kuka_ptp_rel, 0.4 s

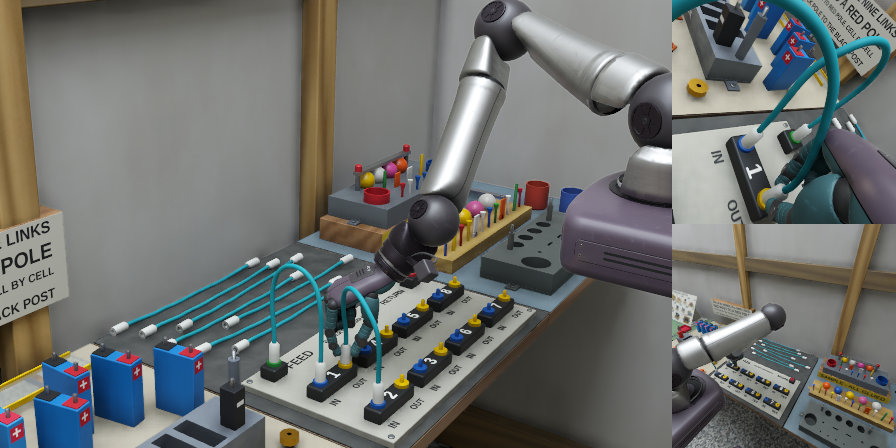R joints 25 79 43 118 11 -36 -74, 444 185 64, 5 3 -100, 77 64 6, 2, tips 17 35 124, 17 61 125, 7 45 62, -10 43 56, -22 42 51. Torso joints 886. Base. Camera -197 1218 714, 51 -79 -35, -83 -55 3

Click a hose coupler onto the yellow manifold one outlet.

PTP_REL {A1 -0.01, A2 -0.11, A3 -0.01, A4 0.14, A5 -0.05, A6 -0.08, A7 0.12}
GRIP(0.4)
SET_thumb({thumb_x 0.7, thumb_y -6.2, thumb_z 3.0})
SET_index({index_x -0.7, index_y 5.6, index_z 2.7})
SET_middle({middle_x 0.0, middle_y -0.1, middle_z 1.0})
